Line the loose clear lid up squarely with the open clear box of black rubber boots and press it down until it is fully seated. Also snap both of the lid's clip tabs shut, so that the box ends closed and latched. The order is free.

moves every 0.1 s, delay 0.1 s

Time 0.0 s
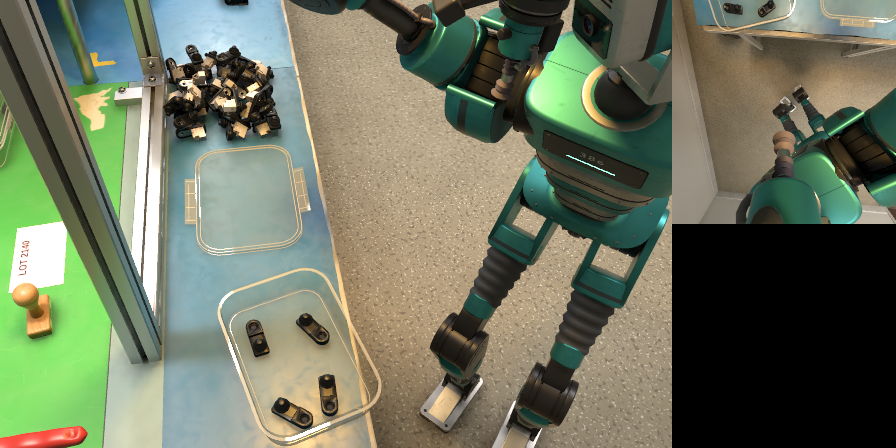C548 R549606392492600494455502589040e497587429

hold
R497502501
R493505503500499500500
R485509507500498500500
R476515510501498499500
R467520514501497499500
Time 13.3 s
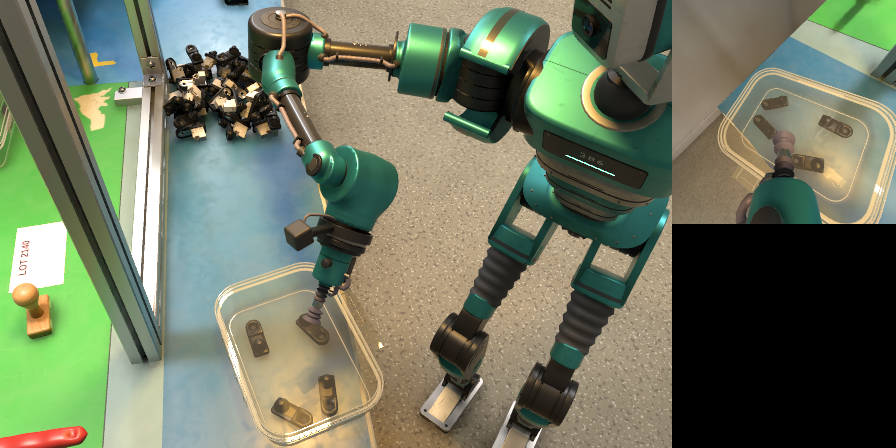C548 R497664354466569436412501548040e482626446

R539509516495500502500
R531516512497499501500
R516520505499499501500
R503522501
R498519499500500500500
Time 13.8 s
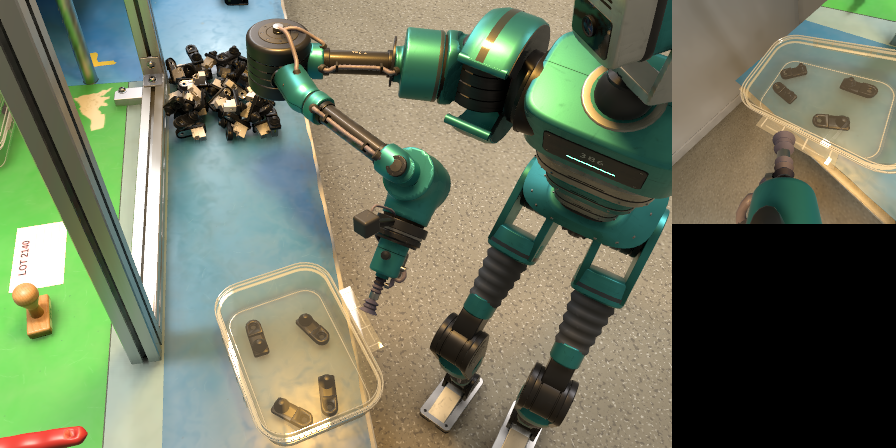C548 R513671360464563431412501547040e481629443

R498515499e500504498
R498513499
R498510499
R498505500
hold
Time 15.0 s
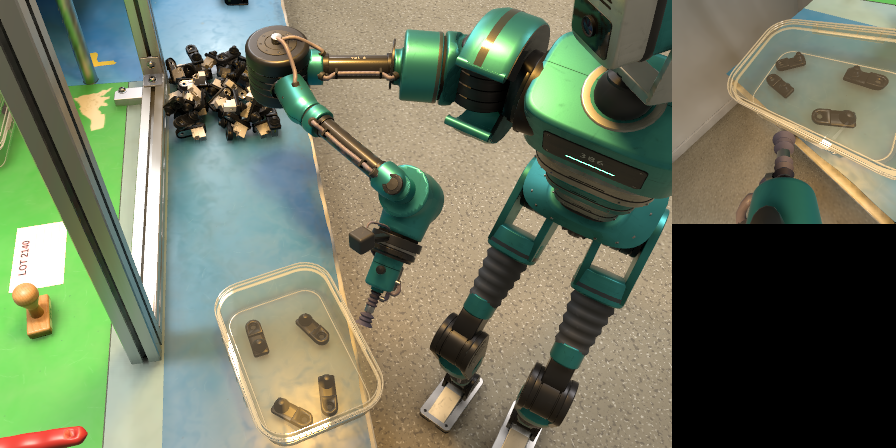C548 R512676360464563431412501547040e481632442

R505461506e502481505
R507456509e501478506
R507458511e503480508
R507464512
R506473510
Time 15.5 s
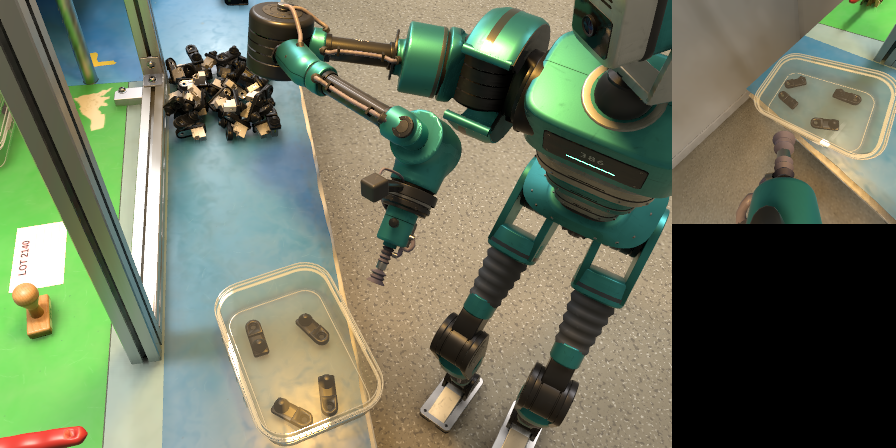C548 R515655364464563431412501547040e482622446

R504482506
R501491503
R500497501
R500499500
hold
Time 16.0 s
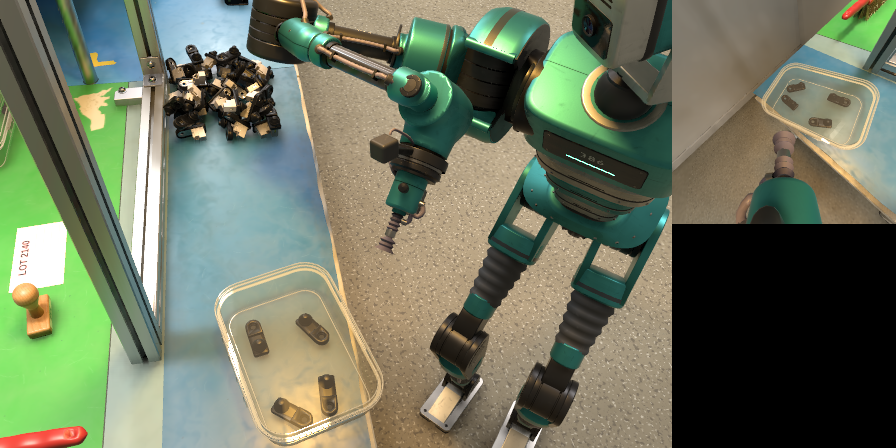C548 R517646367464563431412501547040e483619448

hold
hold
hold
hold
hold
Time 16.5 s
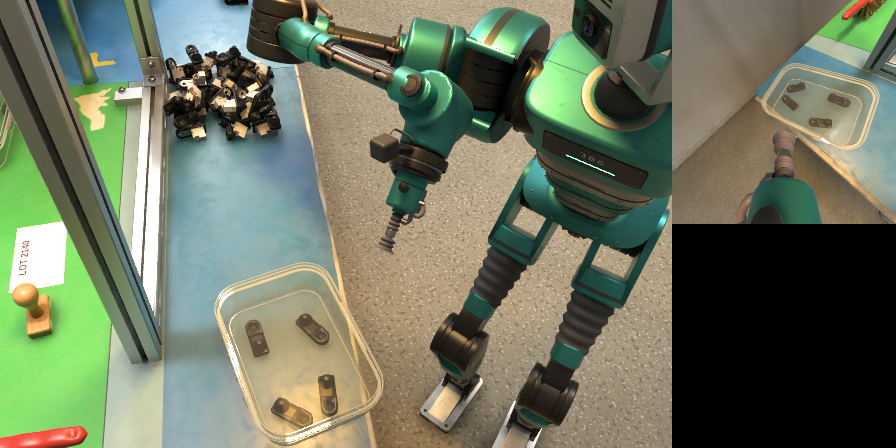C548 R517646367464563431412501547040e483619448

hold
hold
hold
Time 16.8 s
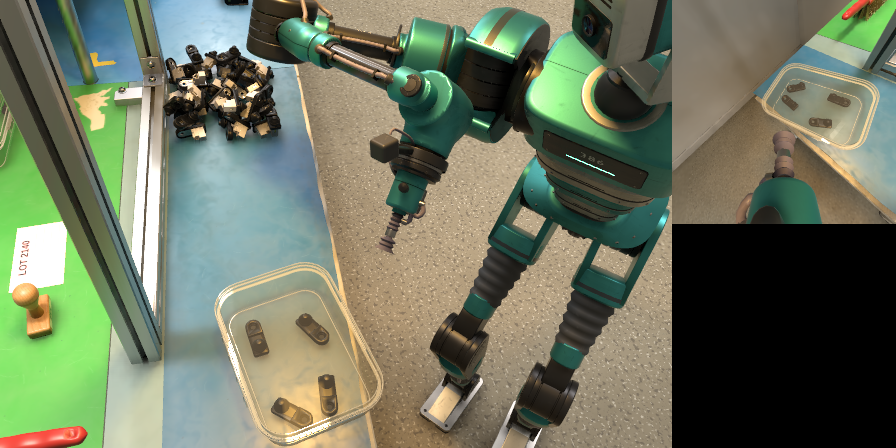C548 R517646367464563431412501547040e483619448

hold
hold
hold
hold
hold
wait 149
done
